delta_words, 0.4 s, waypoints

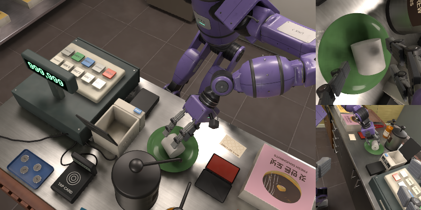R -15 548 960, 33 48 -81, -91 -8 -42, 128. L 121 861 476, -46 82 -35, -72 -57 -38, 76. Camera 934, 4 81 58, 100 -5 0

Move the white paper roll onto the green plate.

R right 0 open 1 L right 14 up 67 away 11
